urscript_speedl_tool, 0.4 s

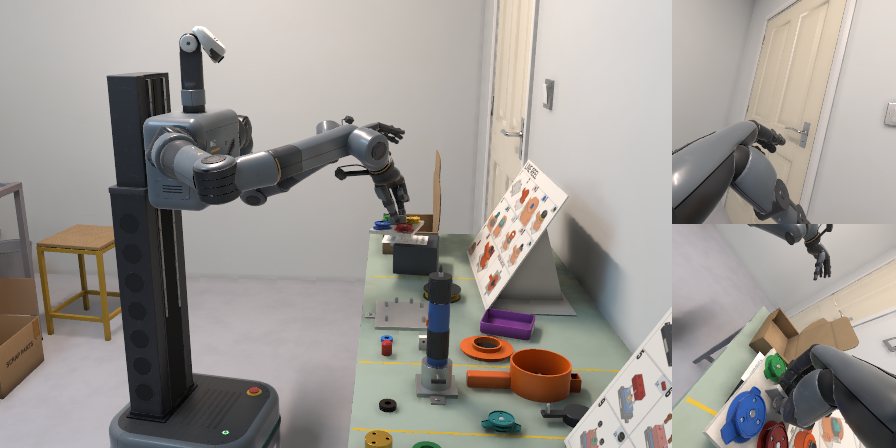R 148 431 1594, 33 94 -9, 25 1 97, 2, tips 17 40 121, 25 59 124, 6 58 123, -13 42 57. L 187 339 2160, 86 48 -18, -40 39 -83, 96, tips 17 13 122, 29 -106 123, 6 -107 125, -18 -107 121. Base. Camera 582, 0 27 96, 100 0 0

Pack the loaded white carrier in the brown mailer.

speedl(in_tool([0.020, 0.197, 0.009, -0.09, 0.00, -0.25]), a=5) # right
rq_move(255) # right
set_thumb([0.000, 0.000, 0.000]) # right
set_index([0.000, 0.000, 0.000]) # right
set_middle([0.000, 0.000, 0.000]) # right
set_ring([0.000, 0.000, 0.000]) # right
speedl(in_tool([0.069, 0.040, 0.083, -0.68, -0.15, 0.25]), a=5) # left
rq_move(0) # left
set_thumb([0.000, 0.000, 0.000]) # left
set_index([0.000, 0.000, 0.000]) # left
set_middle([0.000, 0.000, 0.000]) # left
set_ring([0.000, 0.000, 0.000]) # left
set_base([0.000, 0.000, 0.000])
